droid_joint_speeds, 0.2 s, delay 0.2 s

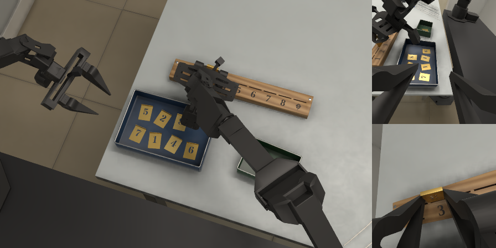R joints 53 55 50 -35 50 -105, 529 7 51, 63 10 -77, -3 -99 -15, 29. L joints 20 1 123 64 63 64, 328 200 172, -13 -81 -58, -99 17 -2, 51. Camera -56 -220 1297, 32 18 -93, 33 -94 -7

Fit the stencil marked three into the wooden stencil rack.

[0.03, -0.07, 0.21, -0.27, -0.08, 0.19, 0.71, 0.00, 0.00, 0.00, 0.00, 0.00, 0.00, 0.23]
